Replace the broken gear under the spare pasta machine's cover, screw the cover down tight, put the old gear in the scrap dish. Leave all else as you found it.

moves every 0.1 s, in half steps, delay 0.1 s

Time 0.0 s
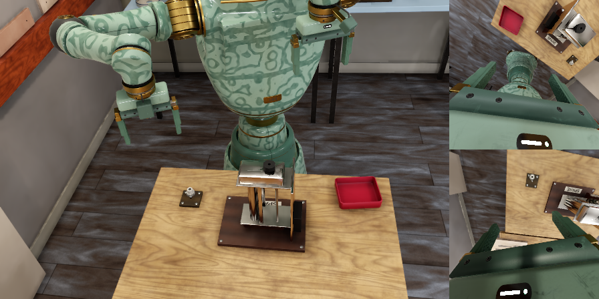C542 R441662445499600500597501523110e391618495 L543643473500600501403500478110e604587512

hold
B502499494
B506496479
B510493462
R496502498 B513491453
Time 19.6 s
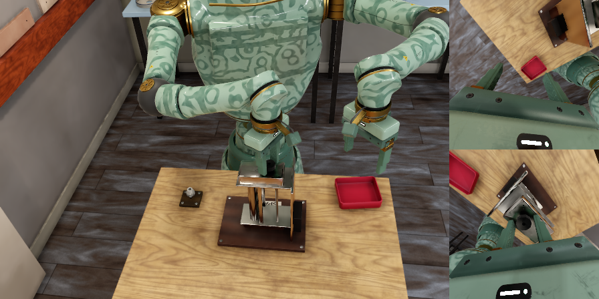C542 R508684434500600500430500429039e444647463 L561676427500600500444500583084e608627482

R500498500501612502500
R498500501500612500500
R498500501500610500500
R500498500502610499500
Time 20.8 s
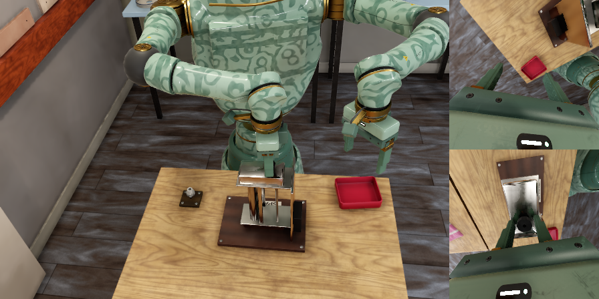C542 R508684434500600500514500599039e442624463 L561676427500600500444500583084e608627482

R500500500503610501500
R501500502501610502500
R501498502500610500500
R498498501500612500500
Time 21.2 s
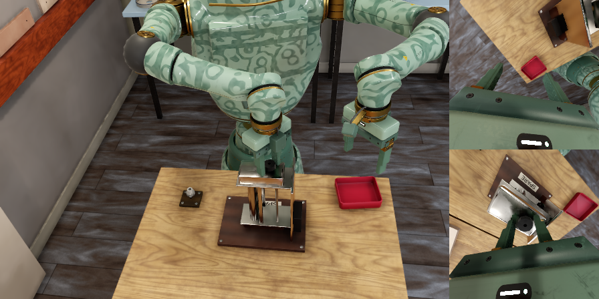C542 R508684434500600500582500557039e443617464 L561676427500600500444500583084e608627482

R498498501502612499500
R500498500502612499500
R500498500500610500500
R500498500500610500500e512480507
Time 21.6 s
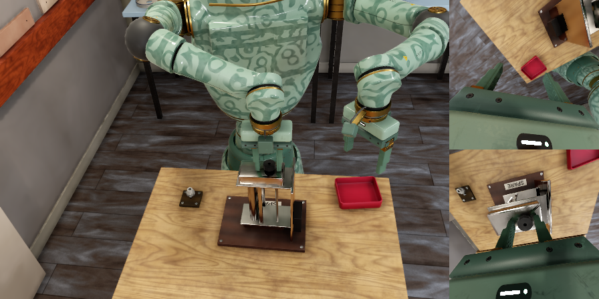C542 R508684434500600500597500477039e446610466 L561676427500600500444500583084e608627482

R499498503502610499500e502492503
R498500501502610499500
R498500501501610502500
R501498502501606502500e531462518
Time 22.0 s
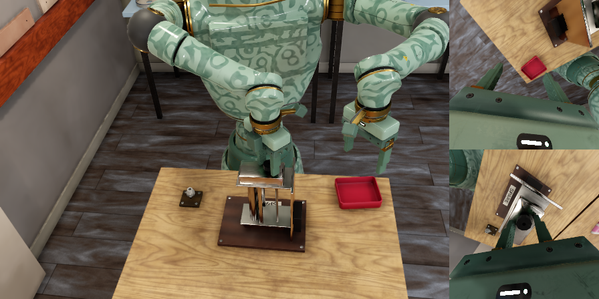C542 R507684434500600500549500413039e448606468 L561676427500600500444500583084e608627482

R501498502500578500500e537456523
R500498500500546500480e540458526
R500498500500520500500
R500498500500500500500
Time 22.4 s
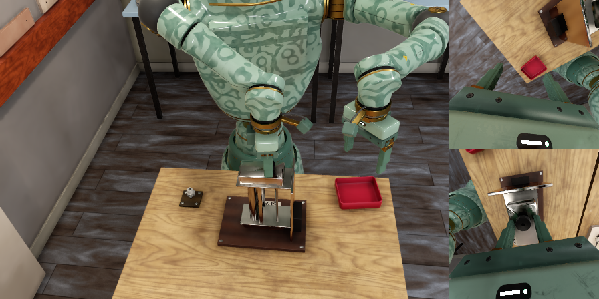C542 R508684434500600500491500400038e456597472 L561676427500600500444500583084e608627482

R499498498497484499500
R499498498497466499500e482516488
R500498500499432498500e463536477
R500498500497404499500e459550472
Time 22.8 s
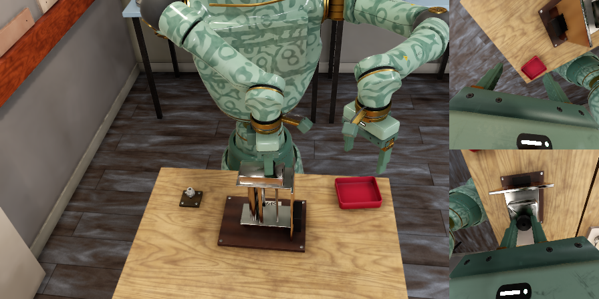C542 R508684435500600501500501400028e455598472 L561676427500600500444500583084e608627482

R500498500499392498500
R500498500499388498500
R498498501498388497500
R499498503498390497500
